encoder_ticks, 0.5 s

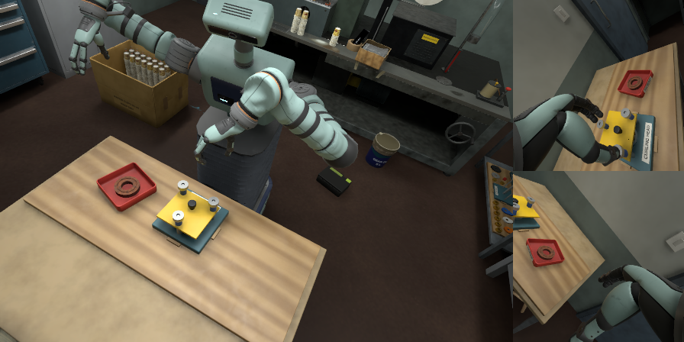R joints 130 107 -64 119 -115 114 -173, 437 -315 265, 0 0 -100, 100 0 0, 81, tips 13 -10 103, 18 89 104, 3 90 105. L joints 105 60 -38 98 126 -111 57, 554 116 230, 1 1 -100, -74 67 0, 50, tips 13 -8 104, 20 -70 105, 5 -71 105. Torso joints 115. Base. Camera 1004 313 740, -66 -13 -74, -36 92 16
3527,3261,1317,3403,742,3350,82,81,13,-10,103,18,89,104,3,90,105,3238,2734,1617,3163,3480,787,2694,50,13,-8,104,20,-70,105,5,-71,105,115,0,0,2048

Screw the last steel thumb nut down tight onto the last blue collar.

3527,3261,1317,3403,741,3351,82,81,13,-10,103,18,89,104,3,90,105,3251,2752,1593,3189,3471,788,2766,50,14,-8,104,20,-70,105,5,-70,104,115,0,0,2048
